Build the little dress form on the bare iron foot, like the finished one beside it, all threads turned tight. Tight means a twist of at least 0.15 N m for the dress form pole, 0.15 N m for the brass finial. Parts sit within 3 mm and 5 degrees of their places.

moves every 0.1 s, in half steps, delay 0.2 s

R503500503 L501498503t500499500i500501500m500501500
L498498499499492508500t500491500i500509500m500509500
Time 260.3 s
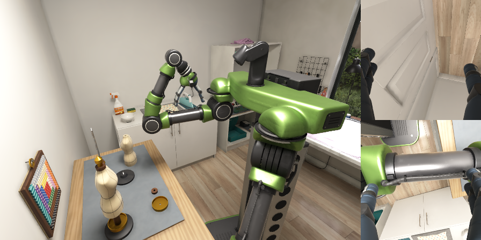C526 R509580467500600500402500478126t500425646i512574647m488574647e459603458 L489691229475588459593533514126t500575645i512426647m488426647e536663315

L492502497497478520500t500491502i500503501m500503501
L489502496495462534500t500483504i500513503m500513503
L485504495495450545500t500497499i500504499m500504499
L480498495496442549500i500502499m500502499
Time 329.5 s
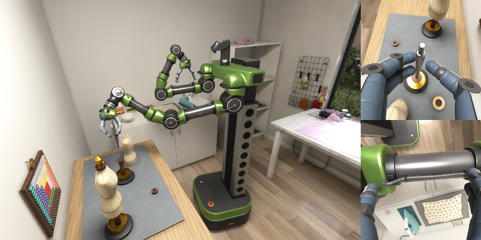C526 R507580598500600500402500478126t500425646i512574647m488574647e457603588 L408613446531570436410500457014t500516645i512485647m488485646e482616493

hold
L504500499500502500500t500496500i500506499m500504500
L504498499500504500500
L504498501500506500500t500495500i500505500m500504500
L504498501t500495500i500504500m500504500
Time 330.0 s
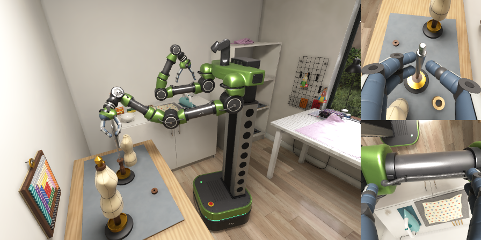C526 R507580598500600500402500478126t500425646i512574647m488574647e457603588 L408613446531571436410500457010t500514645i512487647m488486646e482617493

L504500501500506500500t500495500i500505500m500502500
Lt500499500i500501500m500501500
L503498499500506500500t500488494i500510496m500510496
L504498499500508500500t500477486i500519490m500519491
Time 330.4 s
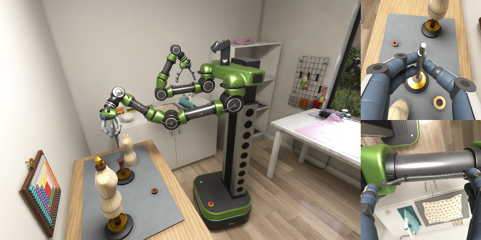C526 R507580598500600500402500478126t500425646i512574647m488574647e457603588 L408613446529571435409500460004t500510646i512491647m488489647e482618493

L504498499500520500500t500469479i500525485m500525486
L508498503500538500500t500471480
L509498503500564500500t500471481i500524486m500525487
L514498503499588502500i500523487
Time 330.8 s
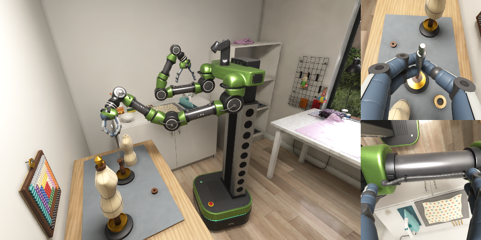C526 R507580598500600500402500478126t500425646i512574647m488574647e457603588 L408613446524571434406500466000t500508644i512493646m488491646e484623493

L514498503499604502500
L516498501499612502500
L515498499499612502500
L516498497499612502500
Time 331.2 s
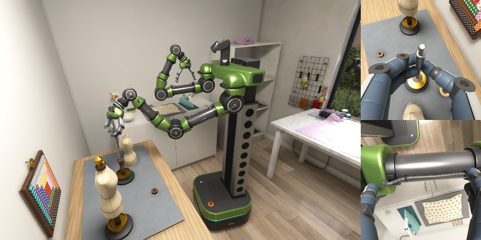C526 R507580598500600500402500478126t500425646i512574647m488574647e457603588 L408613446495571430400500507000t500508644i512493646m488491646e489635490

L515500494499612502500
L513500494499612502500
L511500491500614500500
L510500489502612501500
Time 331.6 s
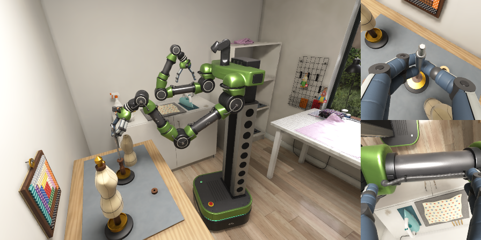C526 R507580598500600500402500478126t500425646i512574647m488574647e457603588 L409613447454571447425500566000t500508644i512493646m488491646e496644477

L510498489502602501500
L510498491502584501500
L506498494502556501500
hold
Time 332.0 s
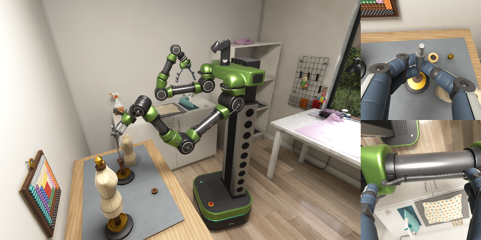C526 R507580598500600500402500478126t500425646i512574647m488574647e457603588 L410613446430571488484501599000t500508644i512493646m488491646e500639459

hold
hold
hold
L503498499502498501500t500478488i500518491m500520491
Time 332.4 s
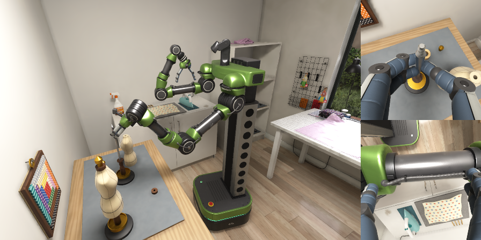C526 R507580598500600500402500478126t500425646i512574647m488574647e457603588 L410613446429571501503501600000t500508644i512493646m488490646e500637456

L503498499502492501500t500492496i500506497m500507497
L503496503500472500500t500501500i500499500m500499500
L502498505500446500500t500502500i500498500m500498500
L499498508500418500500t500502500i500497500m500496500
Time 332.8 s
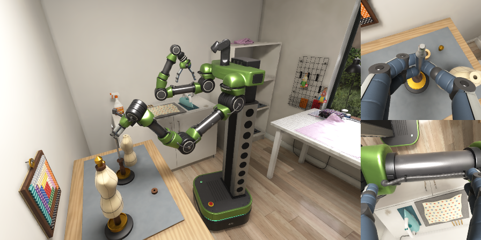C526 R507580598500600500402500478126t500425646i512574647m488574647e457603588 L410613446429571501501500600000t500508644i512493646m488491646e500637456

L499498510499396502500t500502499i500497499
L496496511499388502500m500498500
L494496511499386502500
L493496508499386502500i500499500
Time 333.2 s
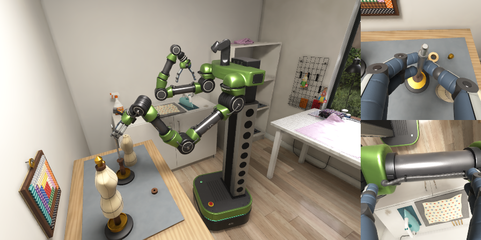C526 R507580598500600500402500478126t500425646i512574647m488574647e457603588 L410613446437571468455500589007t500513644i512490646m488487646e498644469

L493498508497386501500i500499500
L494498506497382501500t500501501i500497501
L492496506497380501500t500502501m500499501
L490496503497382501500
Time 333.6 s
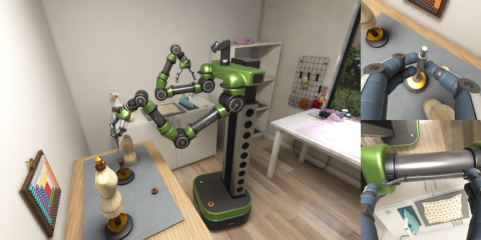C526 R507580598500600500402500478126t500425646i512574647m488574647e457603588 L409613446470572437410500544008t500513644i512488646m488487646e492641485

L491496501496390501500t500502501m500499501
L494496500496410501500i500499500m500499500
L499496497498432499500
L501496498497460501500
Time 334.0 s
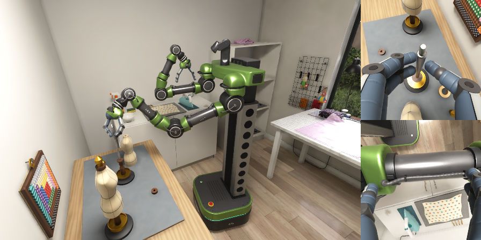C526 R507580598500600500402500478126t500425646i512574647m488574647e457603588 L408613446515571431402500479012t500515645i512486646m488486647e484624493

hold
L504498499500494500500
hold
hold
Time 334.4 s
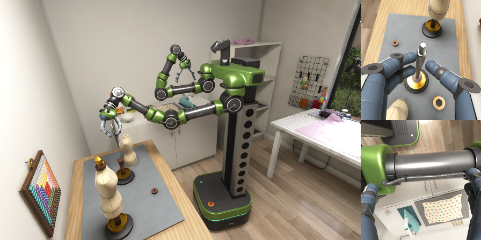C526 R507580598500600500402500478126t500425646i512574647m488574647e457603588 L408613446530570436410500457013t500515645i512485646m488485646e482617493

hold
L503498499500502500500t500495500i500504500m500505500
L502498501500504500500
Li500504500
L504500501500506500500t500495500i500505500m500505500
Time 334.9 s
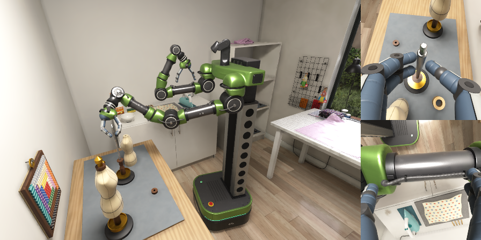C526 R507580598500600500402500478126t500425646i512574647m488574647e457603588 L408613446531571436410500457012t500515645i512486646m488486646e482616493

Lt500495500i500505500m500500499
L504500499500506500500t500499500i500501500m500501500
Lt500488494i500509496m500510496
L504498499500508500500t500477486i500517491m500519491
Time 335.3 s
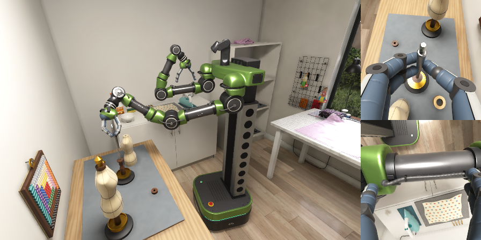C526 R507580598500600500402500478126t500425646i512574647m488574647e457603588 L408613446529571435409500459004t500510646i512490647m488489647e482618493

L504498499500520500500t500477486i500518491
L508498503499538502500t500477487i500518491m500519491
L509498503499564502500
L514498503499588502500i500518491m500520491
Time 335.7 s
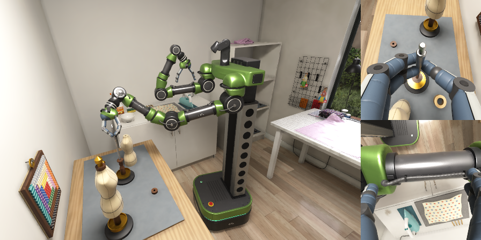C526 R507580598500600500402500478126t500425646i512574647m488574647e457603588 L408613446524571434406501466000t500508644i512492646m488491646e484623493

L515498501500604500500t500476486i500519490m500521490
L515498499500612500500t500473483i500521488m500523488
L516498497499614502500t500471481i500523487m500525487
L516498497499612502500t500471480m500526486
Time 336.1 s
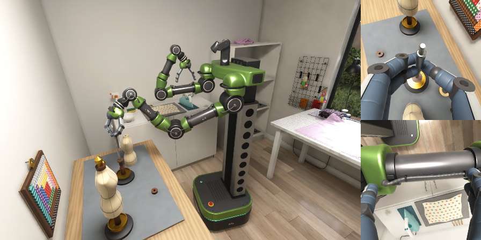C526 R507580598500600500402500478126t500425646i512574647m488574647e457603588 L408613447495571430400500507000t500508644i512492646m488491646e489635490

L515498494499612502500i500523487
L513498494499612502500
L511500491500614500500
L510498489502612501500
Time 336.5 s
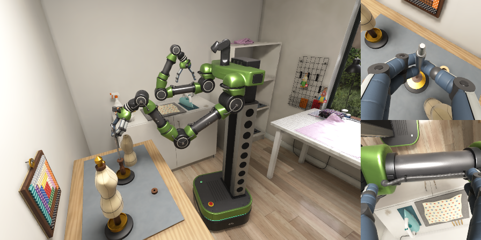C526 R507580598500600500402500478126t500425646i512574647m488574647e457603588 L409613447454571447425500566000t500508644i512493646m488491646e496644477

L510498489502602501500
L508498490504584501500
L506498494502554501500
L506498496502528501500
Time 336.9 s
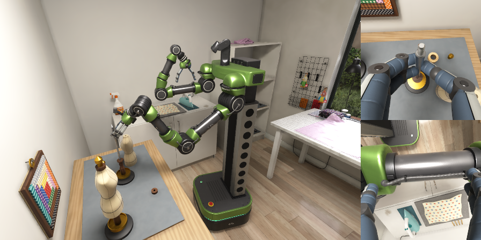C526 R507580598500600500402500478126t500425646i512574647m488574647e457603588 L410613446431571484478501598000t500508644i512492646m488491646e500641461

hold
hold
hold
L503498499502498501500t500478487i500518491m500520491
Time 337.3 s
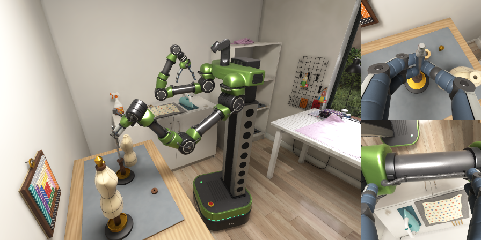C526 R507580598500600500402500478126t500425646i512574647m488574647e457603588 L410613446429571501502501600000t500508644i512492646m488491646e500637456

L502496501502492501500t500492496i500506497m500507497
L501496503502472501500t500501500i500499500m500499500
L500498506500448500500t500502500i500498500m500498500
L499498510500418500500t500502500i500497500m500496500
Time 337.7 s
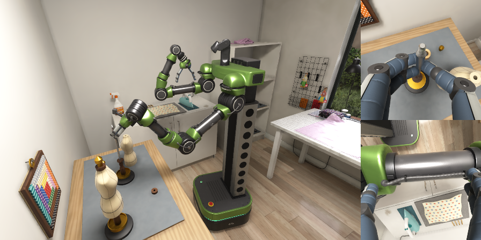C526 R507580598500600500402500478126t500425646i512574647m488574647e457603588 L410613446429571500500500600000t500509644i512492646m488491646e500637456

L499498510499396502500t500502499i500497499m500496500
L496498511499386502500i500497500
L494496511499386502500i500498500m500499500
L495496509499386502500
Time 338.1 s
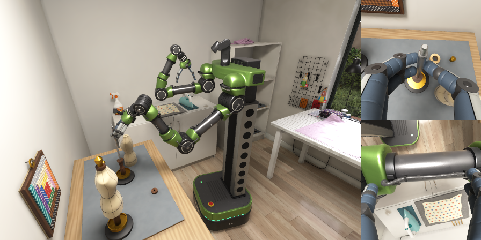C526 R507580598500600500402500478126t500425646i512574647m488574647e457603588 L409613446440571463448500585008t500513644i512489646m488486646e499644469

L494496506497386501500t500501500i500498500
L494496506497382501500t500502501m500499500
L492496506498380499500
L490496503498382499500t500502502i500498501m500499501
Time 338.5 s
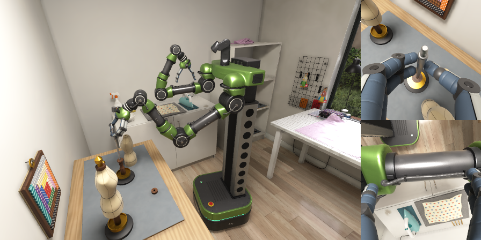C526 R507580598500600500402500478126t500425646i512574647m488574647e457603588 L409613446475572435407500536010t500513644i512487646m488486646e492641485

L491496501496390501500t500502501
L494496500496410501500
L496496499496434501500
L501496498497460501500
